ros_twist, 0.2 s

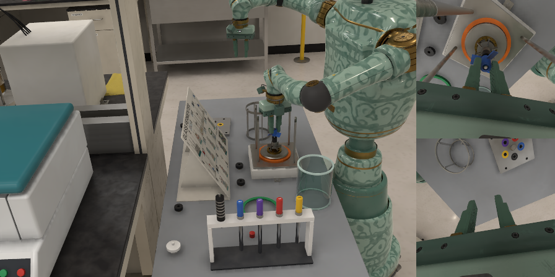R 387 -372 341, 0 0 -100, 87 -49 0, 32. L 369 -4 163, 1 0 -100, -100 -9 -1, 17. Base. Camera 892 1385 982, -16 -85 -50, -97 22 -6

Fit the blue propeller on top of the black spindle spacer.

right_twist: {linear: {x: 0.000, y: 0.000, z: 0.000}, angular: {x: 0.00, y: 0.00, z: 0.00}}
right_gripper: {position: 0.032}
left_twist: {linear: {x: -0.004, y: -0.001, z: -0.038}, angular: {x: 0.00, y: 0.00, z: 0.00}}
left_gripper: {position: 0.000}
cmd_vel: {linear: {x: 0.000, y: 0.000}, angular: {z: 0.00}}
